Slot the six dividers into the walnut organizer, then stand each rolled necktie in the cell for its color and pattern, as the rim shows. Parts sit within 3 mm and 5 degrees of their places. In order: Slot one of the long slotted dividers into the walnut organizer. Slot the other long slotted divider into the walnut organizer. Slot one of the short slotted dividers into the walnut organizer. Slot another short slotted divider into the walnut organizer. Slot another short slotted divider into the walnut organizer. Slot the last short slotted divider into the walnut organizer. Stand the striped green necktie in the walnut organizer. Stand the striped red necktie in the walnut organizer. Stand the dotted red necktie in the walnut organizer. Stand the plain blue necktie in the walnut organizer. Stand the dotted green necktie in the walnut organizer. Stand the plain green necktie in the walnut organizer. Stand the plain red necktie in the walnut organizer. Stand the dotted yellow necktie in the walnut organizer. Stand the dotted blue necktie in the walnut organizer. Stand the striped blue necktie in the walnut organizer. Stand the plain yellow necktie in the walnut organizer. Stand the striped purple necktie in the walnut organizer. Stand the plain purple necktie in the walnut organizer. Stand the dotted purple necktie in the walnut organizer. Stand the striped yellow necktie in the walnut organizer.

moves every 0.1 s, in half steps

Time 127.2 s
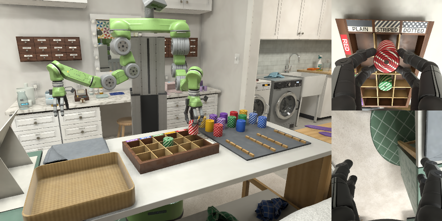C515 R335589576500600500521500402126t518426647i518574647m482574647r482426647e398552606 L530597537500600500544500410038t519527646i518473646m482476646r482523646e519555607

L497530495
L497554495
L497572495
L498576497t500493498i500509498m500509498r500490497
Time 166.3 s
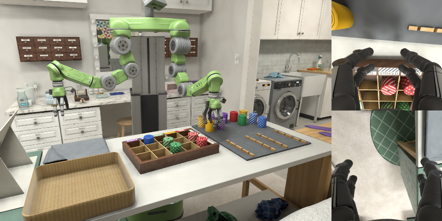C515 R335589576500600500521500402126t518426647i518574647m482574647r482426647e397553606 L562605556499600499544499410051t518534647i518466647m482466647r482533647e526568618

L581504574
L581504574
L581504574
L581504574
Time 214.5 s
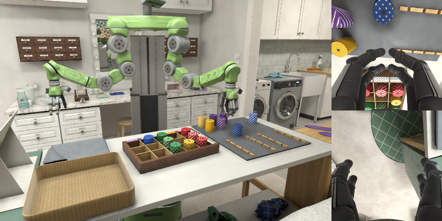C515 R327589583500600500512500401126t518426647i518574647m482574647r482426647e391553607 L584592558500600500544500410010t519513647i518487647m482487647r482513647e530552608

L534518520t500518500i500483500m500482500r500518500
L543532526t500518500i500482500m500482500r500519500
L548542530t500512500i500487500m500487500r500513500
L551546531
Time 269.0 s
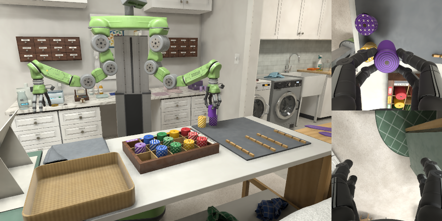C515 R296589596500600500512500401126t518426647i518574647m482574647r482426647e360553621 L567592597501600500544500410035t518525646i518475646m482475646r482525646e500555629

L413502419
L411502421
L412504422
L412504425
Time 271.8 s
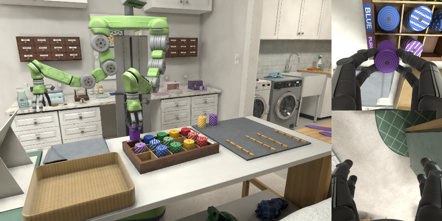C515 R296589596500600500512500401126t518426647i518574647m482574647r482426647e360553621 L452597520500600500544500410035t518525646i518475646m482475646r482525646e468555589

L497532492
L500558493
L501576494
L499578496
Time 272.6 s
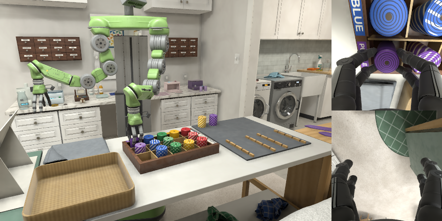C515 R296589596500600500512500401126t518426647i518574647m482574647r482426647e360553621 L452614520500600500544500410035t518525646i518475646m482475646r482525646e468559591

hold
L499508496
Lt500494498i500509497m500510497r500491497
Lt500498499i500503499m500503499r500497499
Lt500501500i500499500m500499500r500501500
Lt500501500i500499500m500499500r500501500
Lt500502500i500498500m500498500r500501500
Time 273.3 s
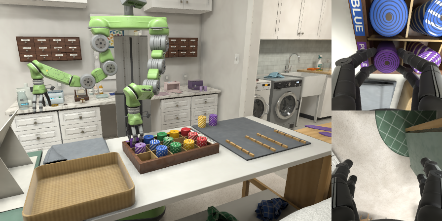C515 R296589596500600500512500401126t518426647i518574647m482574647r482426647e360553621 L452615520500600500544500410039t518528646i518473646m482472646r482527646e469559591

Lt500502500i500498500m500498500r500502500
Lt500505500i500495500m500494500r500505500
Lt500505500i500494500m500494500r500507500
Li500496500
Lm500498500r500502500
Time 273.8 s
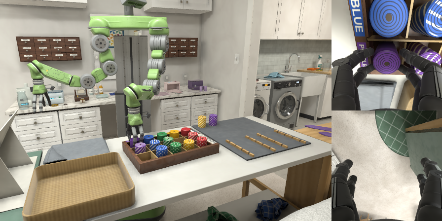C515 R296589596500600500512500401126t518426647i518574647m482574647r482426647e360553621 L452615520500600500544500410050t518533646i518467646m482467646r482533646e469559591

L497500495
L497478495
L502456496
L529444504
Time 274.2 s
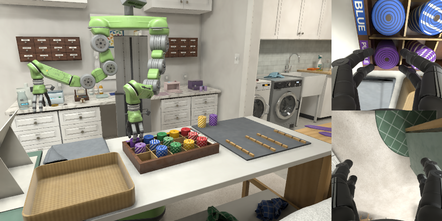C515 R296589596500600500512500401126t518426647i518574647m482574647r482426647e360553621 L452609520500600500544500410050t518533646i518467646m482466646r482534646e469559591

L561448514502498499500
L585468524
L598490529502498499500
L603504536
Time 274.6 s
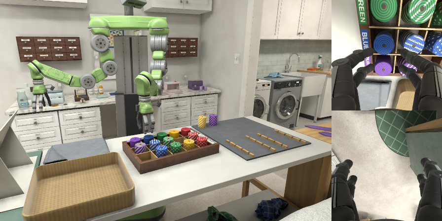C515 R296589596500600500512500401126t518426647i518574647m482574647r482426647e360553621 L469601525500600499545500411050t518533646i518467646m482466646r482533646e476561596

L602506539502498499500
L602506542
L598506544
L596506548502498499500
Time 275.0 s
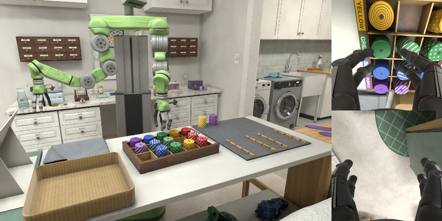C515 R296589596500600500512500401126t518426647i518574647m482574647r482426647e360553621 L491601535500600499546500411050t518533646i518467646m482466646r482533646e483564605

L596506550
L595504553
L593504557502498499500
L588504561
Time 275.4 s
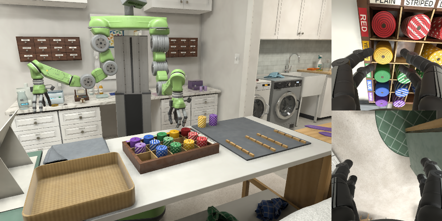C515 R296589596500600500512500401126t518426647i518574647m482574647r482426647e360553621 L511601547499600499547500412050t518533646i518467646m482466646r482533646e489565614

L586504565502498496500
L583504567502498496500
L582504570502498499500
L580504574502498499500
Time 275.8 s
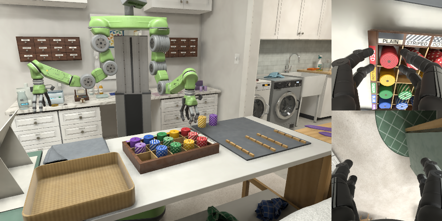C515 R296589596500600500512500401126t518426647i518574647m482574647r482426647e360553621 L529601562500600500549500413050t518533646i518467646m482466646r482533646e491564622

L577502576
L573502578502498499500
L571502582502498499500
L567504583502498499500
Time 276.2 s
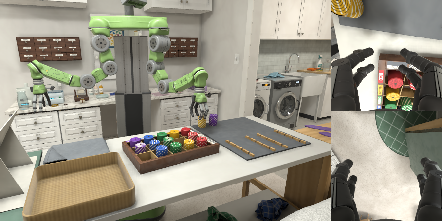C515 R296589596500600500512500401126t518426647i518574647m482574647r482426647e360553621 L545601579500600499550500413050t518533646i518467646m482466646r482533646e492564629

L564502585
L561502589502498499500
L558502591
L555502593502498499500
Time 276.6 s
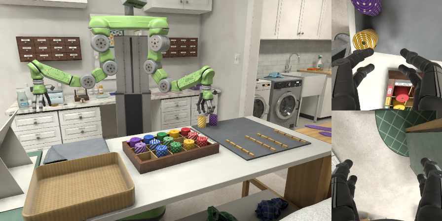C515 R296589596500600500512500401126t518426647i518574647m482574647r482426647e360553621 L559601599500600499551499414050t518533646i518467646m482466646r482533646e494563633

L552502596503498498500
L547502596503498498500
L544500596502498499500
L541500598502498499500
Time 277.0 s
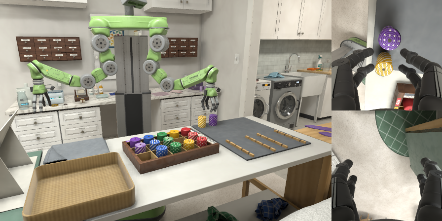C515 R296589596500600500512500401126t518426647i518574647m482574647r482426647e360553621 L570601620500600499552499415050t518533646i518467646m482466646r482533646e496561636

L539500599
L536500597502498499500
L531502590
L519502567
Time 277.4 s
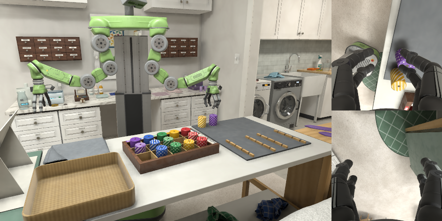C515 R296589596500600500512500401126t518426647i518574647m482574647r482426647e360553621 L578601641500600499553499415050t518533646i518467646m482466646r482533646e501560640

L510500539
L504500517
L499500503
hold
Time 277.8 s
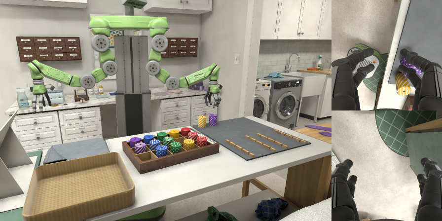C515 R296589596500600500512500401126t518426647i518574647m482574647r482426647e360553621 L579601647500600500553499415050t518533646i518467646m482466646r482533646e503559641

hold
hold
B501499499
B508498490
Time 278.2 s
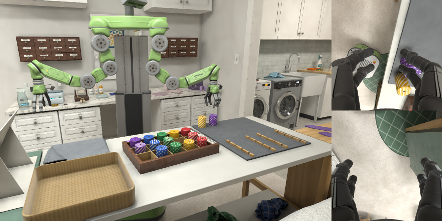C515 R296589596500600500512500401126t518426647i518574647m482574647r482426647e360553621 L579601646500600500553500415050t518533646i518467646m482466646r482533646e503559641

B520496474
B530493462
B530492462
B518495478
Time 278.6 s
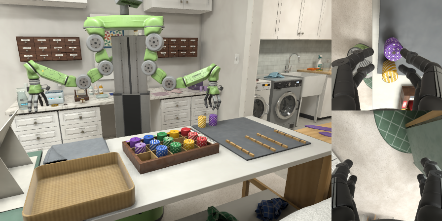C515 R287590599501600500502500400126t518426647i518574647m482574647r482426647e357553617 L574600621501600500544499410050t518533646i518467646m482466646r482533646e501559624

hold
hold
hold
hold
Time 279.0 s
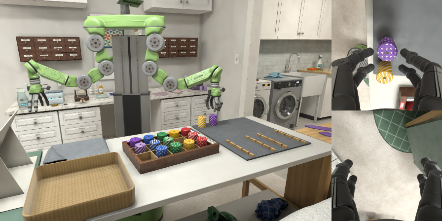C515 R289588600500600500502500400126t518426647i518574647m482574647r482426647e357553616 L576601621500600499544499410050t518533646i518467646m482466646r482533646e501559621

hold
hold
hold
hold
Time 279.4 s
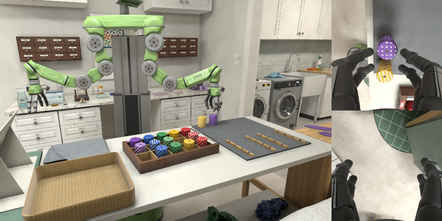C515 R288589598500600501502501400126t518426647i518574647m482574647r482426647e357553616 L575601619501600500544500410050t518533646i518467646m482466646r482533646e501559621

hold
hold
R500502500 L501514502
L503526497
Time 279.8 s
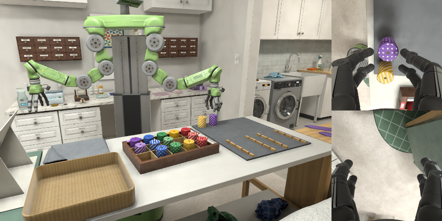C515 R289589599500600500502500400126t518426647i518574647m482574647r482426647e357553616 L576602621500600500544500410050t518533646i518467646m482466646r482533646e501560621

L503528495
L502522496
hold
hold
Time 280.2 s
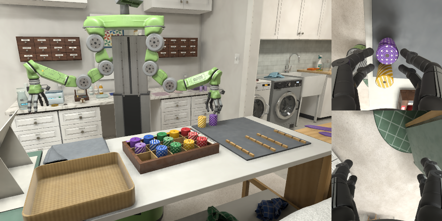C515 R289589598500600500502500400126t518426647i518574647m482574647r482426647e357553616 L576605620500600500544500410050t518533646i518467646m482466646r482533646e501561622

hold
hold
hold
hold
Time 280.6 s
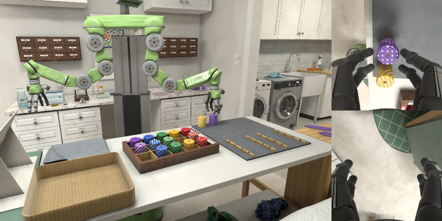C515 R289589599500600500502500400126t518426647i518574647m482574647r482426647e357553616 L576605620501600500544500410050t518533646i518467646m482466646r482533646e501561622

L503506495
L505506493
hold
hold
hold
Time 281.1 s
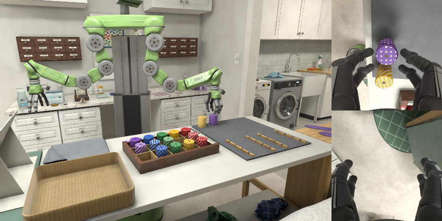C515 R289589599500600500502500400126t518426647i518574647m482574647r482426647e357553616 L576606620500600500544500410050t518533646i518467646m482466646r482533646e502561621

L499524496
L498542494
L498544494500500503500
L500534497
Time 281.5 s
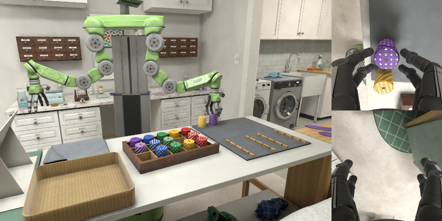C515 R289589599500600500502500400126t518426647i518574647m482574647r482426647e357553616 L576611620500600500544500410050t518533646i518467646m482466646r482533646e501563621

L500520497
L500510497
hold
hold
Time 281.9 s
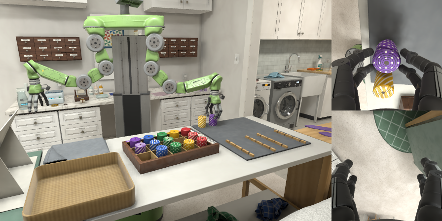C515 R289589599500600500502500400126t518426647i518574647m482574647r482426647e357553616 L576614620499600500544500410050t518533646i518467646m482466646r482533646e501564621

hold
hold
L502502499
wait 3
Lt500496500i500504500m500505500r500496500
hold
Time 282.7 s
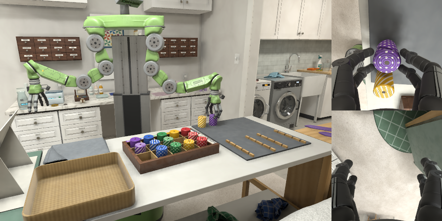C515 R289589599500600500502500400126t518426647i518574647m482574647r482426647e357553616 L576614620499600500544500410047t518531646i518469646m482468646r482532646e501564622

Lt500496500r500496500
Lt500496500i500504500m500505500r500496500
Lt500496500i500504500m500505500r500496500
Lt500501500m500501500r500496500
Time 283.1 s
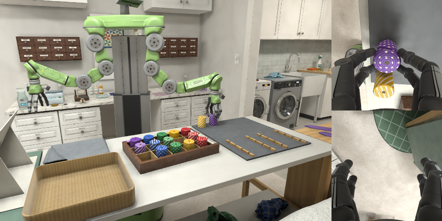C515 R289589599500600500502500400126t518426647i518574647m482574647r482426647e357553616 L576614620499600500544500410041t518528647i518472646m482472647r482528646e501564622

Lt500499500i500501500m500501500r500499500
Lt500495499i500506499m500507498r500494499
Lt500490498i500511497m500513497r500489497
Lt500490497i500514496m500515496r500486496
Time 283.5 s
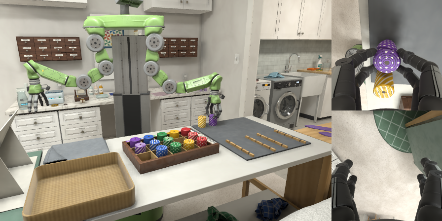C515 R289589599500600500502500400126t518426647i518574647m482574647r482426647e357553616 L576614620499600500544500410038t518527646i518473646m482473646r482527646e501564622

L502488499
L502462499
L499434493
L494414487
